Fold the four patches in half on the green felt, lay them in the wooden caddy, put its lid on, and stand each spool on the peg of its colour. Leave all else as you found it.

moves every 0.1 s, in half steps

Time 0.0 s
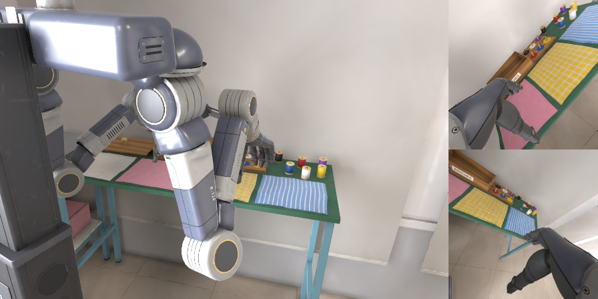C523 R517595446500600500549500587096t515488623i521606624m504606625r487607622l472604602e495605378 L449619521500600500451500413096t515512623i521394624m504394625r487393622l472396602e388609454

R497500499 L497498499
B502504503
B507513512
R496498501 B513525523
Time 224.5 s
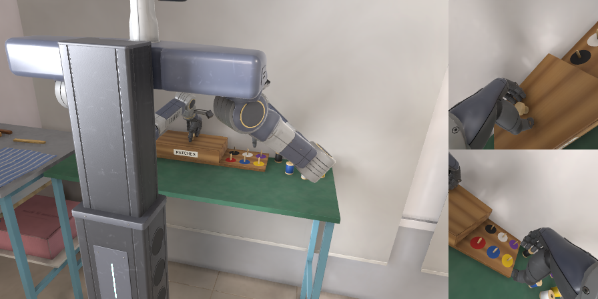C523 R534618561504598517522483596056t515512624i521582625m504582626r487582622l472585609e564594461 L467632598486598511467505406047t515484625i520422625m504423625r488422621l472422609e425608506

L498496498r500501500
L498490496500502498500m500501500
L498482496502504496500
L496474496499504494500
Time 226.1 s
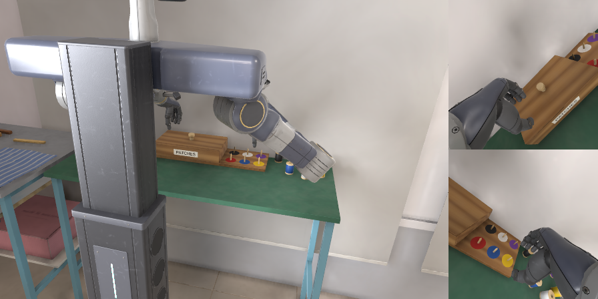C523 R534618561504598517522483596056t515512624i521582625m504582626r487582622l472585609e564594461 L445613587503600509456509411045t515484625i520423625m504424625r488423621l473421609e415612502

L452496463
L451496459502504500500
L455496461502504500500
L473498475
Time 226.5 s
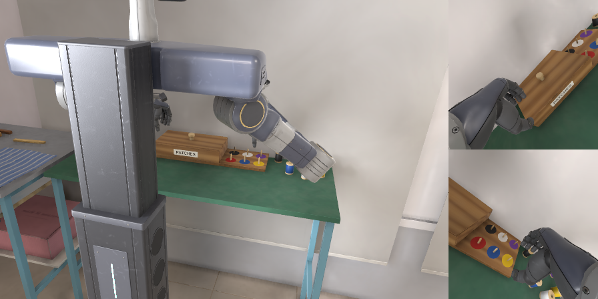C523 R534618561504598517522483596056t515512624i521582625m504582626r487582622l472585609e564594461 L435613579503599511453511412045t515484625i520423625m504424625r488423621l473421609e411616497

hold
hold
L500500500
hold
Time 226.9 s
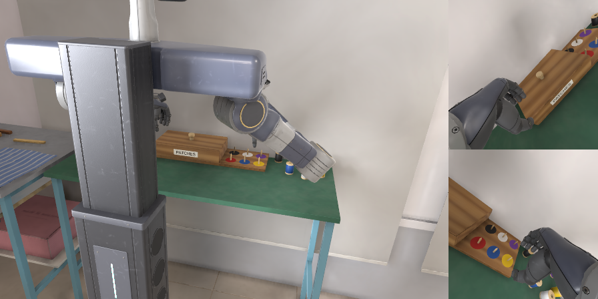C523 R534618561504598517522483596056t515512624i521582625m504582626r487582622l472585609e564594461 L435613579503599510453510412045t515484625i520423625m504424625r488423621l473421609e411616496

hold
Rt500499500i500501500
Rt500494501i501507501m500504500r500494498l500498500
Rt500486501i501512502m501512501r501476488l502483499
Rt500481499i502519499m502519500r502460465l506460485
Rt500483498i502516498m502519500r502467452l506458463
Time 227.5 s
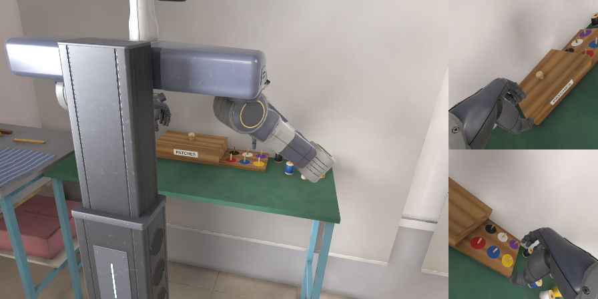C523 R534618561504598517522483596082t515498625i522596627m505594626r488555607l475563606e564594461 L435613579503599510453510412045t515484625i520423625m504424625r488423621l473421609e411616496

Rm501512499r502484463l504475455
Rl501494471
hold
Rr500500498l501500498
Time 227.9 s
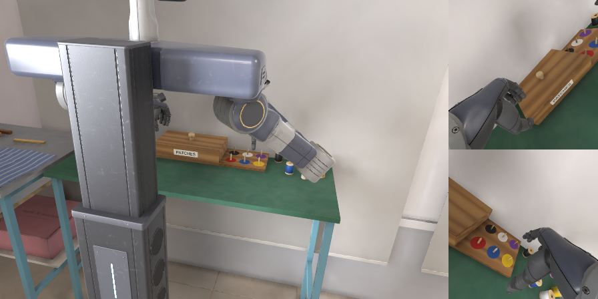C523 R534618561504598517522483596096t515488623i524605624m506606626r490539570l479538563e564594461 L435613579503599510453510412045t515484625i520423625m504424625r488423621l473421609e411616496

R502498500t500510501i500491501m500494500r500501496l500501496
R510498501500502500500t500516501i500485501m500488500
R520500502t500515501i500486501m500489500
R528500501500504500500t500512500i500489500m500489500
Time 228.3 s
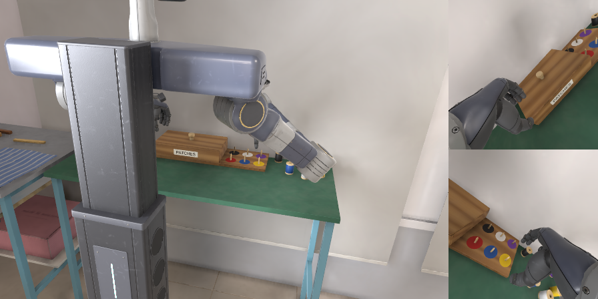C523 R537618562504599517523483596074t515504624i524590626m506594626r490540566l479539559e564594461 L435613579503599510453510412045t515484625i520423625m504424625r488423621l473421609e411616496

R532500502500504500500i500490500m500488500
R537502506500504500500t500507500i500497500m500488500
R541504507500504500500i500496500m500495500
R547506507500504500500t500502500i500499500e509488495
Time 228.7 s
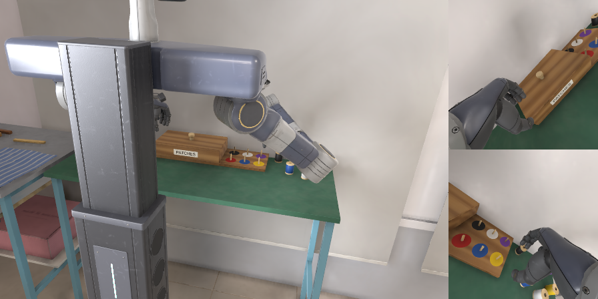C523 R545619563505599516526483595057t515511624i524584626m506583626r490540566l479539559e565593459 L435613579503599510453510412045t515484625i520423625m504424625r488423621l473421609e411616496

R551506508500504500500t500506500i500495500m500498500r500500499l500500499
R555508510498506500500t499500500i500500499m500499500r500501500l500499500
R560510511498506500500i500499500m500498500l500500501
R564512513500506500500t500498500i500501500r500500501
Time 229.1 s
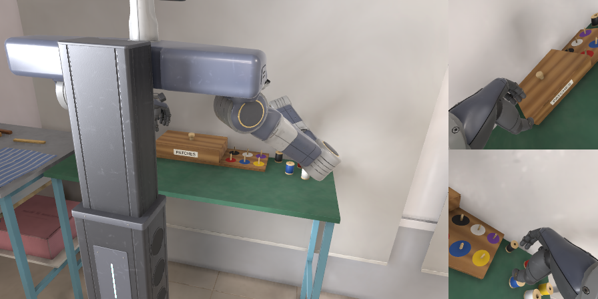C523 R559621566505599515530485594054t515512624i524581625m506582626r490541566l478539560e567591458 L435613579503599510453510412045t515484625i520423625m504424625r488423621l473421609e411616496

R570514514500506500500
R580520517500506500500e507486509
R585524519500508500500e508482515
R579528519500508500500
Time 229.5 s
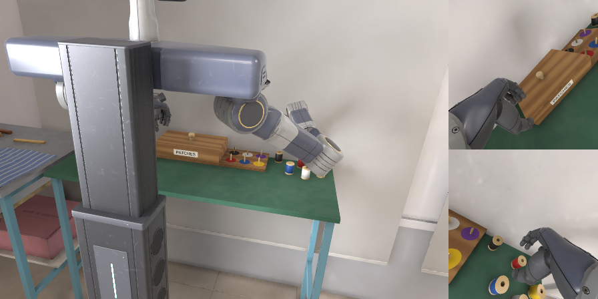C523 R577626570505599514535486592054t515512624i524581625m506581626r490540567l478539560e568588460 L435613579503599510453510412045t515484625i520423625m504424625r488423621l473421609e411616496

R564528517500506500500
R544526513500506500500
R525524509
R511520505500502498500
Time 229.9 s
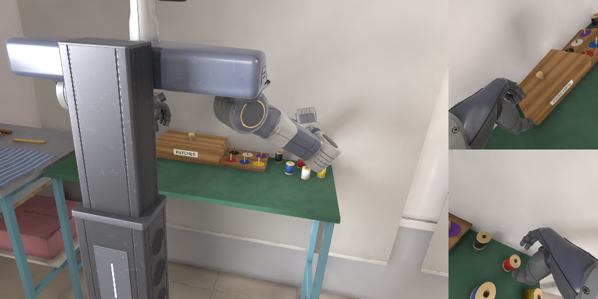C523 R586633573505599513538486591054t515512624i524581625m506581626r490540567l478539560e567587464 L435613579503599510453510412045t515484625i520423625m504424625r488423621l473421609e411616496

R502516502
R500514500
R500512500
hold
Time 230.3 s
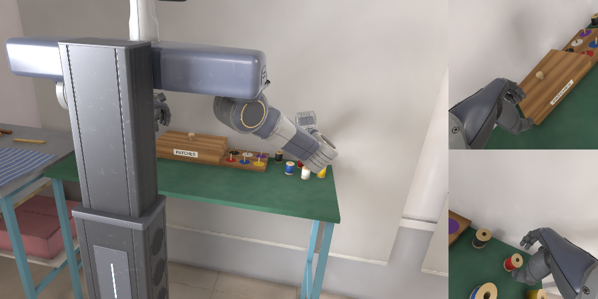C523 R586636574506599513539486591054t515512624i524581625m506581626r490540567l478539560e566588465 L435613579503599510453510412045t515484625i520423625m504424625r488423621l473421609e411616496

hold
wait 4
R496496498
hold
R498498496
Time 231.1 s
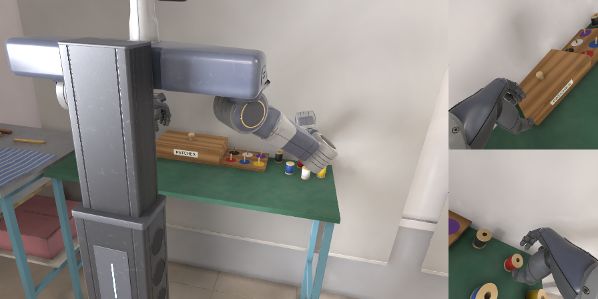C523 R586636574506599513539486591054t515512624i524581625m506581626r490540567l478539560e566588464 L435613579503599510453510412045t515484625i520423625m504424625r488423621l473421609e411616496

hold
Rt500502500i500498500m500498500
R500502498t500503500r500500499l500500499
R502508500t500501500i500499500
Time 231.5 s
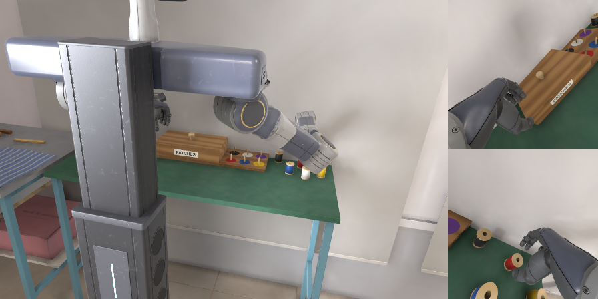C523 R586636574506599513539486591051t515514624i524580625m506580626r490540566l478539560e566588464 L435613579503599510453510412045t515484625i520423625m504424625r488423621l473421609e411616496

R504516500t500504500i500498500m500497500
R504520498t500501500i500499500m500499500
R500522498i500499500
R498522498
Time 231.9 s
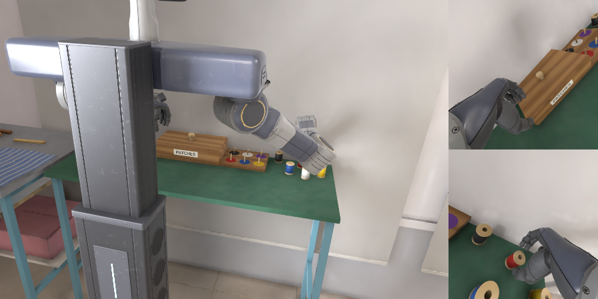C523 R587641574506599513539486591048t515516624i524579625m506578626r490540566l478539559e565590465 L435613579503599510453510412045t515484625i520423625m504424625r488423621l473421609e411616496

R498518498
R500516498
R498510498
hold
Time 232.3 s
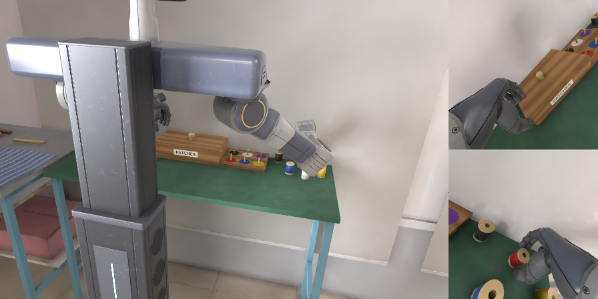C523 R587644574506599513539486591048t515515624i524579625m506578626r490540566l478539559e564591465 L435613579503599510453510412045t515484625i520423625m504424625r488423621l473421609e411616496

hold
Rt500501500i500498500m500498500
Rt500505500i500495500m500494500
Ri500495500
Rt500505500i500495500m500494500
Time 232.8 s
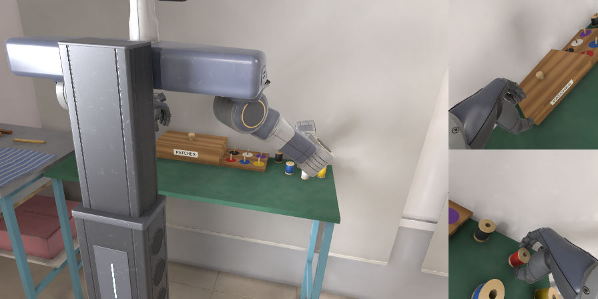C523 R587644574506599513539486591040t515519625i524575626m506573626r490540566l478539559e564591465 L435613579503599510453510412045t515484625i520423625m504424625r488423621l473421609e411616496

Rt500504500i500495500m500494500
Rt500504500i500495500m500494500
Rt500504500i500495500m500494500
Rt500505500i500495500m500494500
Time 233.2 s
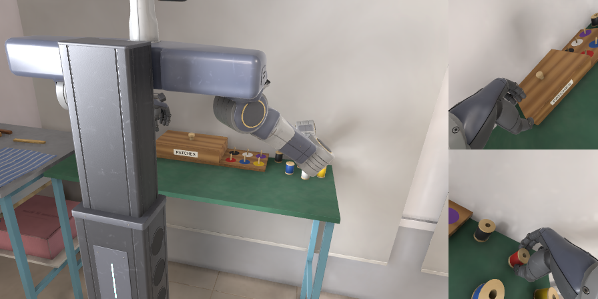C523 R587644574506599513539486591031t515523625i524569626m506568626r490540566l478539559e564591465 L435613579503599510453510412045t515484625i520423625m504424625r488423621l473421609e411616496

Rt499500500i500494500m500500499
Rt500502500i500499500m500498499
Rt500507498i500498499m500496498
Rt501512498i499497499m500494499r500500497l501500497
